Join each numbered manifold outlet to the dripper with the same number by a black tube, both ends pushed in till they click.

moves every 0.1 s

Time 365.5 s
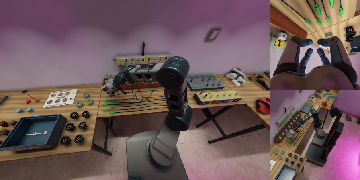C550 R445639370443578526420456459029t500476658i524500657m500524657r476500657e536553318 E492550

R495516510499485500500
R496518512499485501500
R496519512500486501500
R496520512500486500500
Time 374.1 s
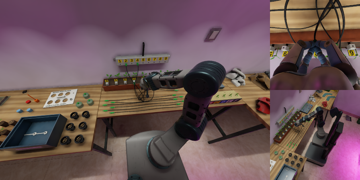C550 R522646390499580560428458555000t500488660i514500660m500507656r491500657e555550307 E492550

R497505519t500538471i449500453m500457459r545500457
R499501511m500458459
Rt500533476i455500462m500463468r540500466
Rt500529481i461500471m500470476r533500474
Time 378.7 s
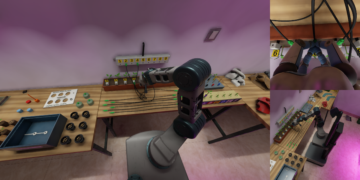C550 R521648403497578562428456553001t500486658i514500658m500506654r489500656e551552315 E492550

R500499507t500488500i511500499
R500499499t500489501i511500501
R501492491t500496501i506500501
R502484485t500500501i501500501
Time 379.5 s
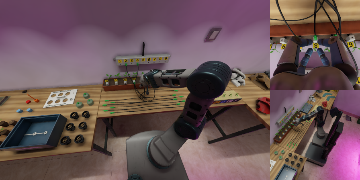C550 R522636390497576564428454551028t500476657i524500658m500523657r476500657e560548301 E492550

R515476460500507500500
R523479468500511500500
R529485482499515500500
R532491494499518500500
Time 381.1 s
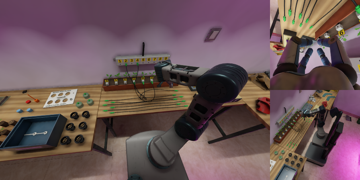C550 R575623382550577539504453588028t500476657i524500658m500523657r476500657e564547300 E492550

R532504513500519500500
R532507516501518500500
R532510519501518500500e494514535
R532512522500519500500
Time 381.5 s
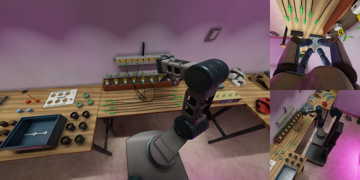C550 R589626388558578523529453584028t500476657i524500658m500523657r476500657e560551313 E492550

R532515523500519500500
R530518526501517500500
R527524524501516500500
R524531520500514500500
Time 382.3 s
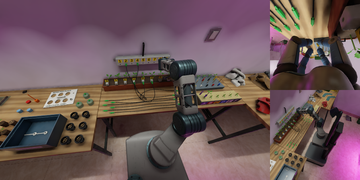C550 R607651401563578501557453568028t500476657i524500658m500523657r476500657e560569344 E492550

R498529501
R499520501
R499511500
hold
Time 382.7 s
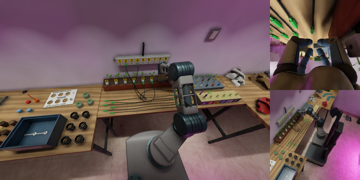C550 R606660402563578502557453568028t500476657i524500658m500523657r476500657e560573346 E492550

hold
hold
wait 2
R500511499498500500500e500510505
R500522497497501500500
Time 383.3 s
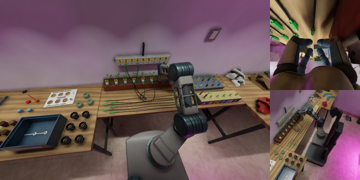C550 R606663401562578500557454569028t500476657i523500657m500523657r476500657e560574346 E492550

R500526497497501500500
R500522497498501500500
R500517498
R501515500
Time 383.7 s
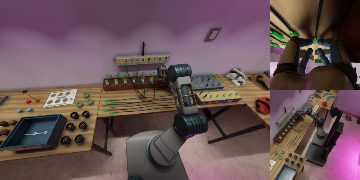C550 R606671400562579499558456569028t500476657i524500658m500523657r476500657e560578348 E492550

R500507501
R499502501
hold
hold
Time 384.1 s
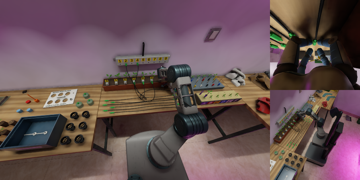C550 R606672400562579499557455569028t500476657i524500658m500523657r476500657e560579349 E492550

Rt500504500i495500500m500496500r505500500
hold
Rt500504500i495500500m500496500r505500500
Rt500505500i495500500m500495500r505500500
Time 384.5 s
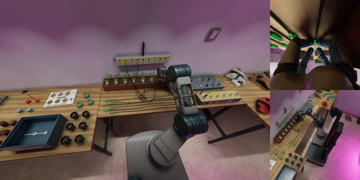C550 R606672400562579499557455569020t500480657i519500658m500520657r481500658e560579349 E492550

Ri495500500r505500500
Rt500505500i494500500m500495500r505500500
Rt500505500i494500499m500495500r505500500
Rt500506500i493500499m500495500r505500500
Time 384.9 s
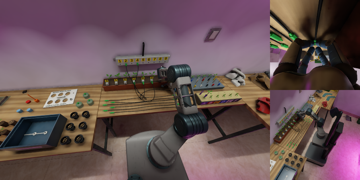C550 R606672400562579499557455569011t500484658i516500659m500514657r487500658e560579349 E492550

Rt500507499i492500499m500495500r505500500
Rt500508499m500495500r505500500
Rt500509499i490500498m500495500r506500500
Rt500509498m500494499
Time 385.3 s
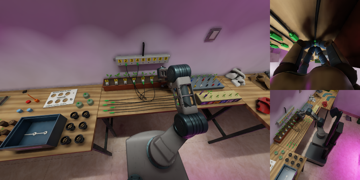C550 R606672400562578499557455569007t500486661i515500661m500512659r490500659e560579349 E492550

R500501502498501499500t500514493i480500490m500485492r515500492
Rt500531479i456500468m500462471r539500470
Rt500543465i442500442m500448447r552500445
Rt500545460i441500434m500447440r554500438
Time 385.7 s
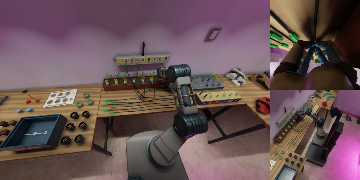C550 R607672400562578499557456569002t500487660i513500660m500508658r492500658e560579349 E492550

Rt500545461i442500435m500448441r553500439
hold
hold
R500501501
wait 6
R499489502
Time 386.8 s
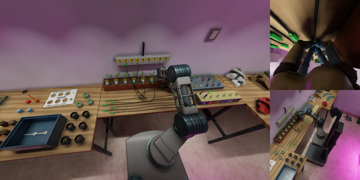C550 R607672400562578499557455569002t500487660i513500660m500508657r493500658e560579349 E492550

R499476502
R498461502499500499500
R496453501499498499500
R492452495499493500500t500542466i444500443m500451449r550500447
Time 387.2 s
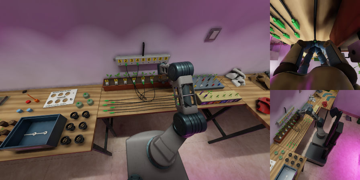C550 R606658400563578500555455570002t500487660i513500660m500508657r493500658e559572345 E492550

R487455491499487500500t500545461i442500435m500448441r552500439
R483461488499483500500
R482468488499482500500
R482471489499481500500
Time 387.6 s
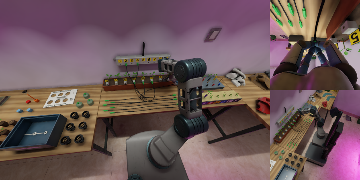C550 R599641396561578514538456582002t500487660i513500660m500508657r493500658e560559329 E492550

R482471489499481501500
R482472489499481501500
R483473491499481501500
R482474493499481501500
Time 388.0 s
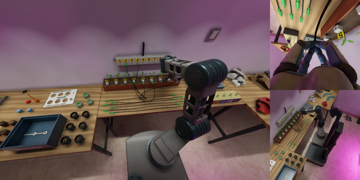C550 R591629392554579530513457589002t500487660i513500660m500508657r493500658e563551312 E492550

R481476494499480500500
R482478496499480500500
R482480498500481501500
R481482500500481501500
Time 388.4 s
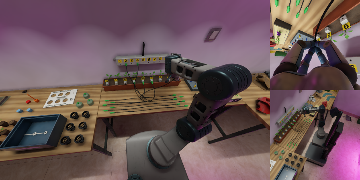C550 R583619391543579544486458590002t500487660i513500660m500508657r493500658e567547299 E492550

R481483501499481501500
R481485503499480501500
R482487505499480501500t500542466i444500443m500451449r550500447
R482489507500481501500t500538471i448500452m500455457r546500455
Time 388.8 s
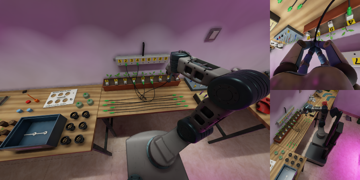C550 R574613392528580553461459582002t500487660i513500660m500508657r493500658e571546291 E492550

R481491508500481500500t500534476i453500461m500460466r541500464
R481491509500480500500t500529481i459500470m500466474r535500473
R481491509499480501500t500528482i460500471m500467475r534500474
R481492510499480501500
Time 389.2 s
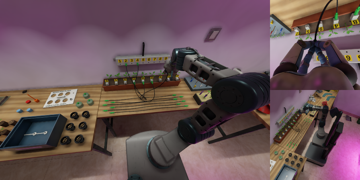C550 R566609396512580558439459568003t500487660i513500660m500509658r492500658e572546289 E492550

R481493512499481501500t500533478i455500465m500461469r540500467
R483494523500484501500t500536474i451500457m500457462r544500460
R486496535500488501500t500538472i449500454m500455459r546500457
R491500540500493500500t500541468i446500447m500452452r549500450e496508538
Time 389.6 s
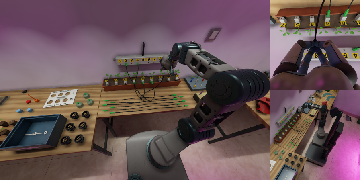C550 R558606406497581559425459553002t500487660i513500660m500508658r492500658e571547297 E492550

R495502538t500544463i443500439m500449444r552500442
R498503528t500545461i442500435m500448441r553500439
R497503522
R499502512t500544463i443500439m500450445r551500443
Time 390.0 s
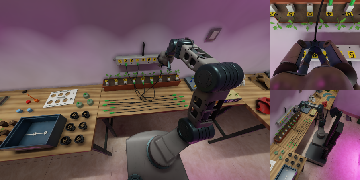C550 R556608419496581558424460551002t500487660i513500660m500508658r493500658e569551309 E492550

Rt500540470i447500450m500453455r547500453
Rt500535475i452500459m500458464r542500462
Rt500530480i458500468m500464472r536500471
R500499500t500527484i463500474m500469478r531500477
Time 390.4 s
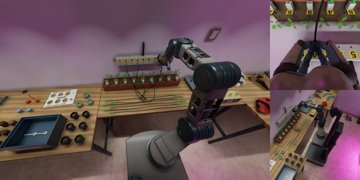C550 R556608420496581559424459551003t500487660i513500660m500509658r492500658e569551310 E492550

R500497498500500501500
R501496497
R502497499501499501500
R500499503
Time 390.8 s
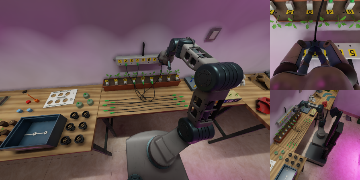C550 R557606420494580560424458550003t500487660i513500660m500509658r492500658e570550309 E492550

R499500505
R498500506
R499500506
R500500506
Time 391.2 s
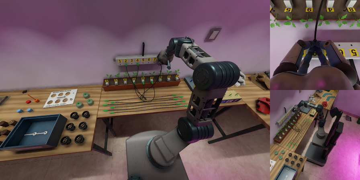C550 R556607422494580559424458550003t500487660i513500660m500509658r492500658e569551312 E492550

R500499506t500528482i461500472m500467476r534500475
R499499508t500532478i456500465m500462469r539500468
R499500509t500536474i451500458m500457462r543500461
R500501500500500500500t500540469i446500449m500453454r548500452
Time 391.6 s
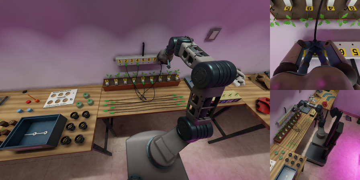C550 R556606423494581559424458550002t500487660i513500660m500508658r492500658e569552314 E492550

hold
Rr548500453
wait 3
Rt500538471i448500452m500455457r546500456
R499499500501500500500t500534476i453500462m500460466r541500465
